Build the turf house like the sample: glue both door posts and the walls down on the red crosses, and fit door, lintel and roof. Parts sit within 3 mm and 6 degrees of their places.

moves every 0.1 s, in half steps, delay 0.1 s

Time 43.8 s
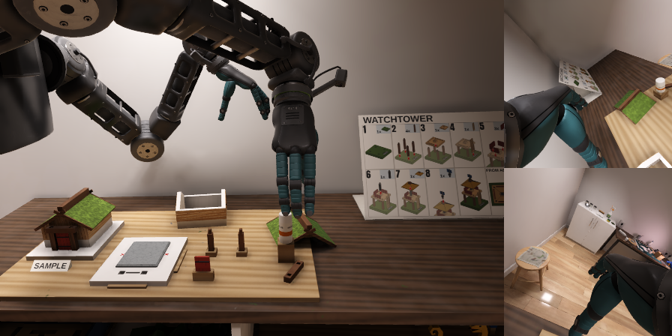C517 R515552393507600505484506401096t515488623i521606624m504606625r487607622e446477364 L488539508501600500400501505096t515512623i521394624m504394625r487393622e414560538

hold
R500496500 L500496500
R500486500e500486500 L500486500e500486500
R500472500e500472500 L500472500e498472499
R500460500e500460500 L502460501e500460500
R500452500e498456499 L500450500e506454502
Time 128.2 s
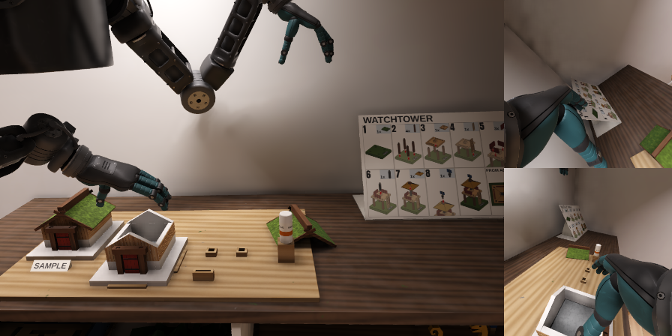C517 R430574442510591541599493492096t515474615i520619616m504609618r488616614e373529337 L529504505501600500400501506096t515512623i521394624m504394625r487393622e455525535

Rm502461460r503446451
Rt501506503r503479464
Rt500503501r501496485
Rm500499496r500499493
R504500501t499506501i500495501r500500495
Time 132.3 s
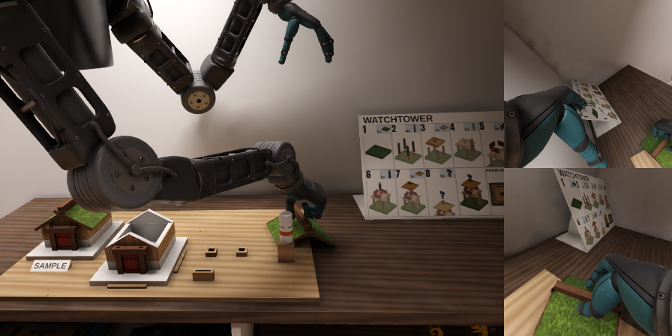C517 R523597470486591540598508516020t515523624i515571625m506543574r490540566e446538378 L529504505501600500400501506096t515512623i521394624m504394625r487393622e455525535

hold
Rt500505500i500496500
Rt500504500
Rt500504500i500496500
Rt500504500i500496500
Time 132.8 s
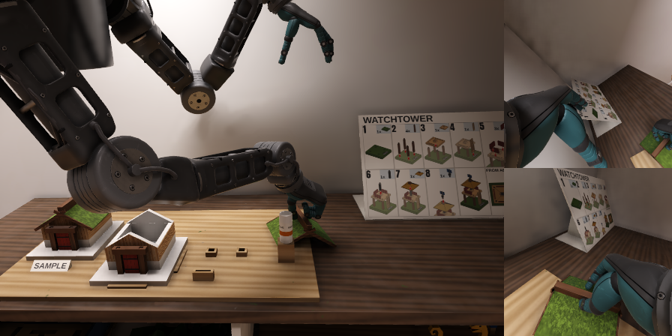C517 R523597470486591540598508516009t515531624i515566625m506543574r490540566e446538378 L529504505501600500400501506096t515512623i521394624m504394625r487393622e455525535

Rt500504500i500496500
Rt500505500i500496500
Rt500505500i500496500
Rt499500500i500496500
Rt500503499i500497499
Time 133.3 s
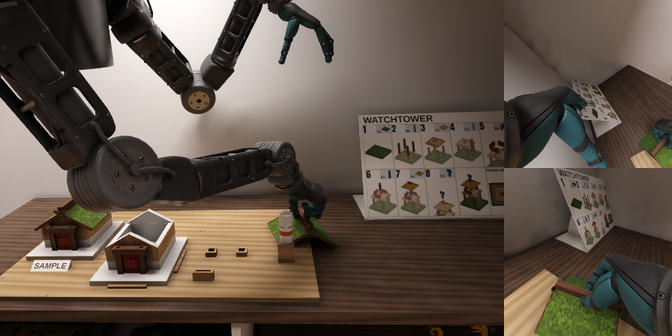C517 R523597470486591540598508516002t515536625i515561626m506543574r490540566e446538378 L529504505501600500400501506096t515512623i521394624m504394625r487393622e455525535

Rt500508497i501493497m500500498r500500498
Rt501513495i502490496m500500497r500500497
Rt501512496m500500497
Rm500500497r500500497
Rm500500497r500500497
Rm500500497
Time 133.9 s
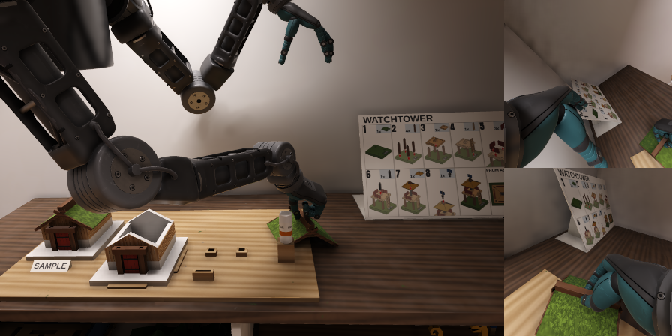C517 R523597470486591540598508516000t515537624i516560625m507544571r490540563e446538378 L529504505501600500400501506096t515512623i521394624m504394625r487393622e455525535

Rm500500497r500500497
R493488500
R483468500500502500500m500500497r500501497
R461454497500504500500e475512476
R434446494501506498500m500500497r500501498e458520466
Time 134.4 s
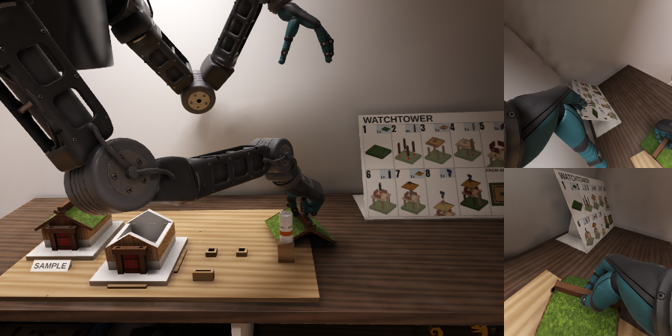C517 R521594470486591540598508516000t515537624i516560625m507544567r490541559e445539377 L529504505501600500400501506096t515512623i521394624m504394625r487393622e455525535

R413446489499506497500
R403450487499508497500m500501498r500501499
R399456484499508497500
R397460481500508500500
R398464479500508500500t502510497r499501499e430510467
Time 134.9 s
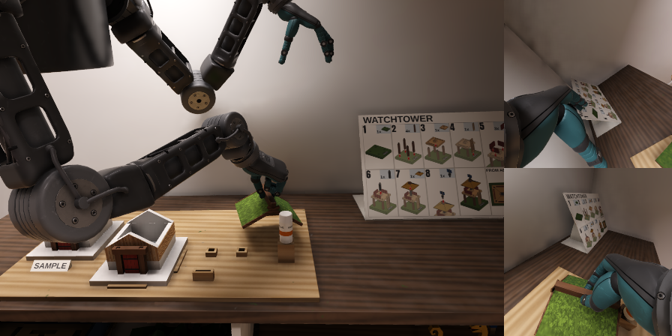C517 R499580467492591541599505509000t515537624i516560625m507545563r490542557e428544368 L529504505501600500400501506096t515512623i521394624m504394625r487393622e455525535

R397468478499508497500e430506467
R398472476499508497500e425502468
R396474475499508497500e422498469
R395478472499508497500e423492467
R394482471498508499500e423488464
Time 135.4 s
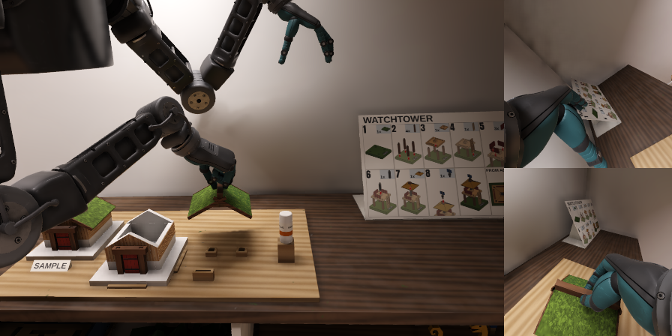C517 R472571461497591541600503501001t516537624i516560625m507545563r489543556e408546360 L529504505501600500400501506096t515512623i521394624m504394625r487393622e455525535

R395486469498508499500e424482463
R398490469499510497500e426476459
R399496467501510498500e429470454
R401504464501508498500e437466450
R416514467499506497500e451468455
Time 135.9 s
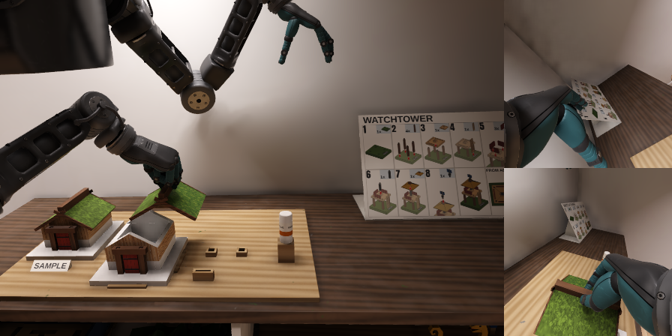C517 R443568452503591541600500493001t516537624i516560625m507545563r489543556e388540349 L529504505501600500400501506096t515512623i521394624m504394625r487393622e455525535

R442524475498504499500
R469532486
R487536494500502500500
R497530498
hold
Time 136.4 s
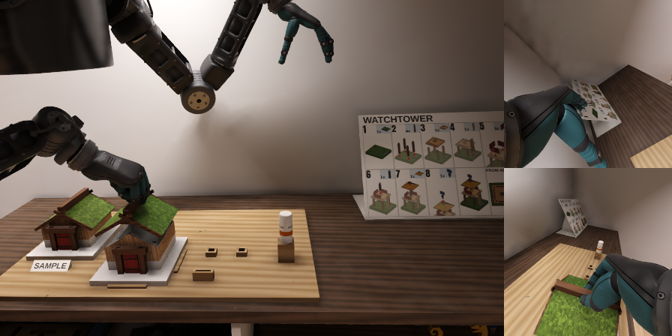C517 R429575447505591541599499489001t516537624i516560625m507545563r489543556e380535340 L529504505501600500400501506096t515512623i521394624m504394625r487393622e455525535

hold
hold
hold
hold
R500506500498498499500
R501514498497496498500
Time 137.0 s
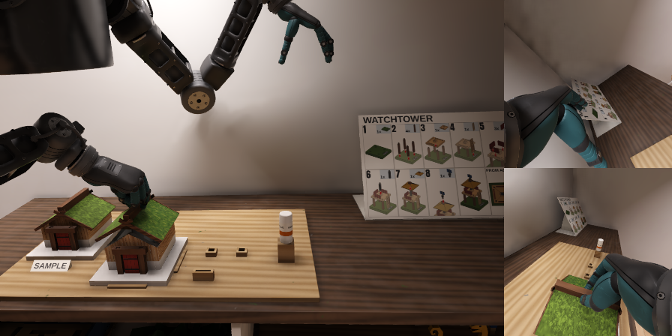C517 R429576446505591541599499489001t516537624i516560625m507545563r489543556e380535340 L529504505501600500400501506096t515512623i521394624m504394625r487393622e455525535

R501512498
R500506500
R500508500
R500512500
hold
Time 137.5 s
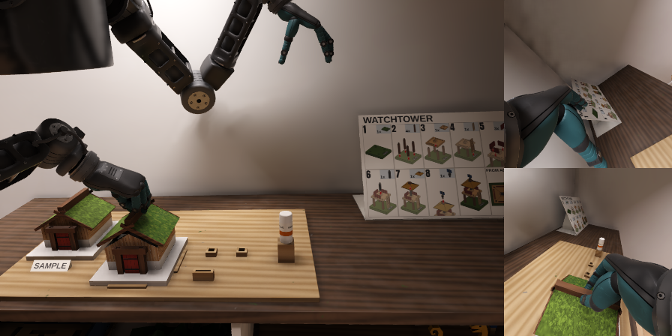C517 R430579446506592539600498491001t516537624i516560625m507545563r489543556e381535340 L529504505501600500400501506096t515512623i521394624m504394625r487393622e455525535

hold
hold
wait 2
R500506500
R500510500
R500508500
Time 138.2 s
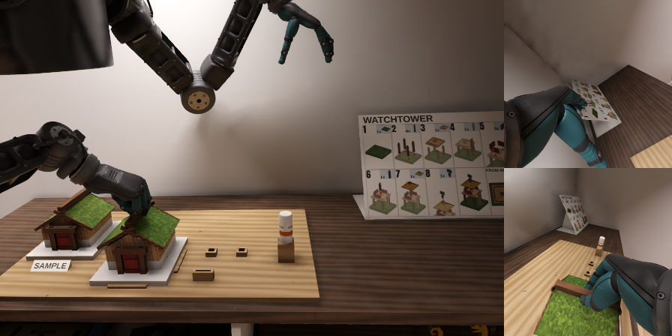C517 R430581446506592540600498491001t516537624i516560625m507545563r489543556e381535340 L529504505501600500400501506096t515512623i521394624m504394625r487393622e455525535

R500504500498502499500
hold
R500500500500500500500
hold
hold
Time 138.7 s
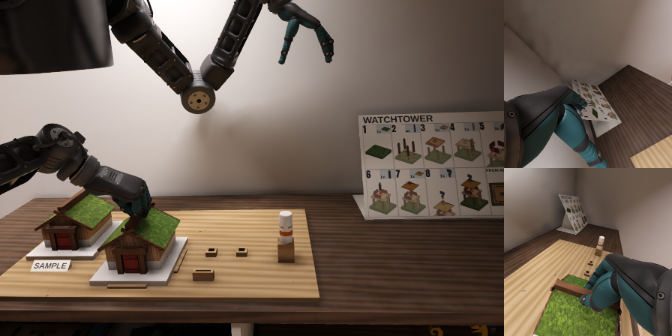C517 R430581446506592539599497490001t516537624i516560625m507545563r489543556e381535340 L529504505501600500400501506096t515512623i521394624m504394625r487393622e455525535

Rt501505499i501495499
Rt501500500i500500501
Rt500498500i500502500
Rt500496500i500504500
Rt500489499i500509499m500500502r500499502
Rt499489500i499509500m500500504r501498506
Rt499492500i499504500m500500506r501497507
Rt499497500i499501500m500500506r501498506
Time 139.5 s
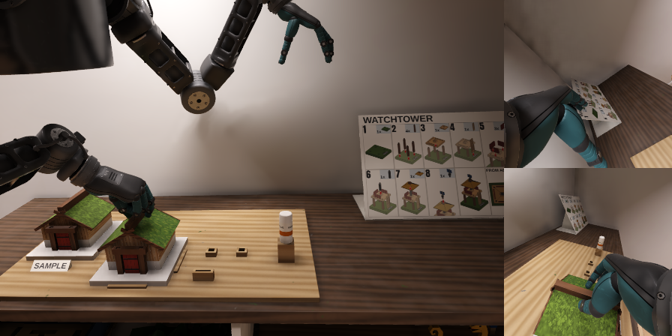C517 R430581446506592539599497490017t515525624i516569625m507545566r490541559e381535340 L529504505501600500400501506096t515512623i521394624m504394625r487393622e455525535

Rm500500506r500499505
Rm500500502
Rm499500502
Rm499500502
Rm500499503
R499490497m500500501
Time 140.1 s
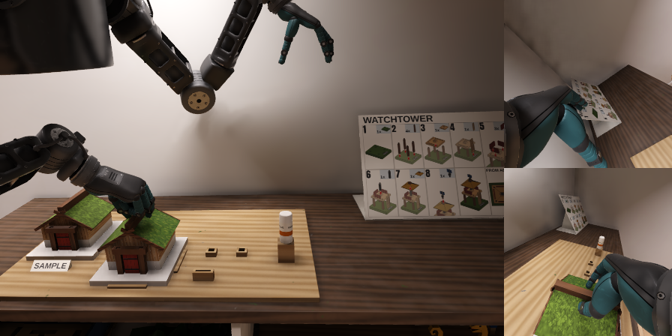C517 R430581446506592539599497490018t515524624i515570625m506544573r490540566e381535340 L529504505501600500400501506096t515512623i521394624m504394625r487393622e455525535

R498472492m500499501e501496491
R498470492e490492493
R501484496e469488503
Re453484512
Re451482515
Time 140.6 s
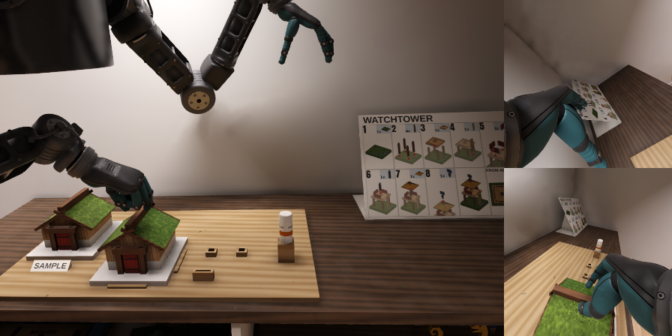C517 R429577445506592539600498490017t515524624i515570625m506543574r490540566e378533340 L529504505501600500400501506096t515512623i521394624m504394625r487393622e455525535

Re450480517
R500492500t500491500i500509500e455478516
R499468494t500490500i500510500e471482504
R498444489i500508500
R500428490
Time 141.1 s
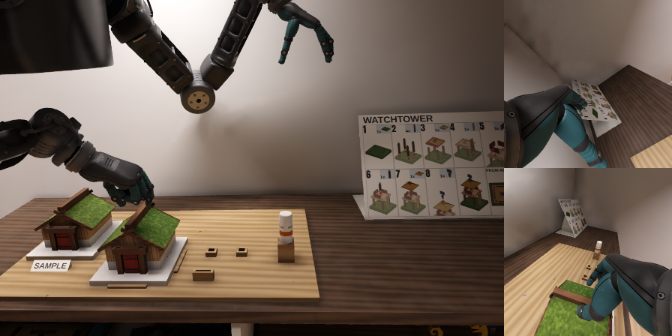C517 R429572444506592539600498491029t515516624i515578625m506543574r490540566e367528343 L529504505501600500400501506096t515512623i521394624m504394625r487393622e455525535

R499428494
R499440497
R498460499e479490513
R500480500e483492510
hold
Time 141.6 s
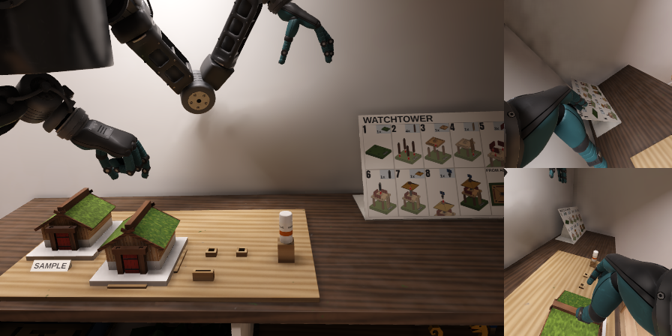C517 R429557443506592539600498490032t515514624i515579625m506543574r490540566e362525344 L529504505501600500400501506096t515512623i521394624m504394625r487393622e455525535

hold
hold
hold
hold
hold
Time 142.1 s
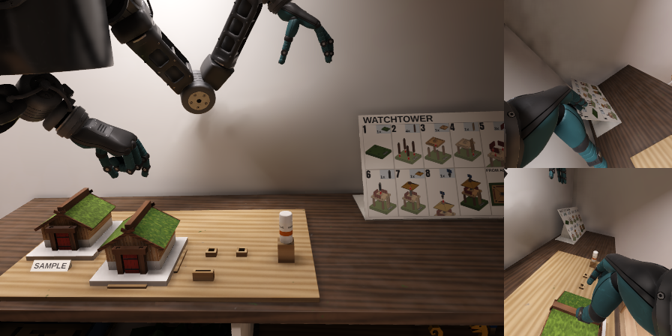C517 R429557443506592539600498490032t515514624i515579625m506543574r490540566e361525345 L529504505501600500400501506096t515512623i521394624m504394625r487393622e455525535

hold
hold
hold
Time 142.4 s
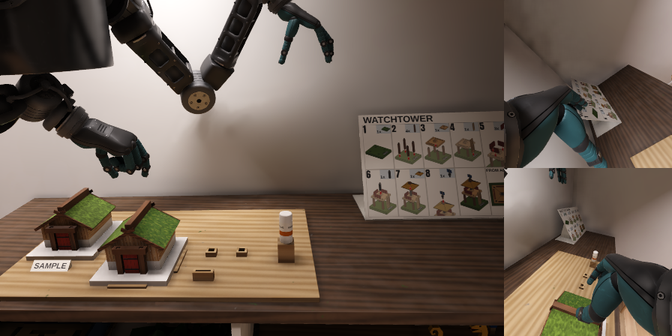C517 R429557443506592539600498490032t515514624i515579625m506543574r490540566e361525345 L529504505501600500400501506096t515512623i521394624m504394625r487393622e455525535

hold
hold
hold
hold
hold
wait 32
done
